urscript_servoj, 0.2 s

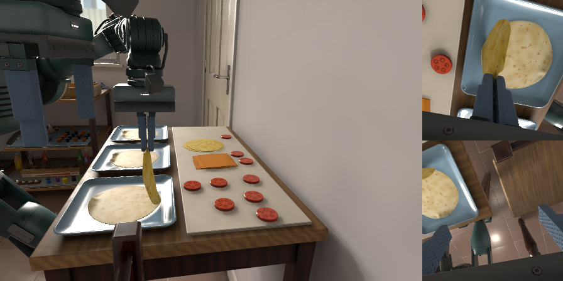R joints 134 60 -106 107 -63 105 -133, 384 -290 232, -1 0 -100, 0 -100 0, 110. L joints 115 -7 -104 69 120 -84 -11, 443 -103 136, -1 0 -100, -99 -14 1, 3. Torso joints 265. Base. Camera 546 -599 310, 5 95 -31, 100 -4 3
servoj([2.3373, 1.0533, -1.8577, 1.8662, -1.0921, 1.8354, -2.3192]) # right
rq_move(0) # right
servoj([2.0058, -0.1155, -1.8193, 1.2010, 2.0885, -1.4707, -0.1909]) # left
rq_move(249) # left
set_torso([0.265])
set_base([0.000, 0.000, 0.0000])

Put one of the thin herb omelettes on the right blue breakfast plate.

servoj([2.3357, 1.0547, -1.8587, 1.8683, -1.0939, 1.8330, -2.3192]) # right
servoj([1.9961, -0.1004, -1.8335, 1.3510, 2.0671, -1.3883, -0.0780]) # left
rq_move(255) # left
set_torso([0.266])
set_base([0.000, 0.000, -0.0001])
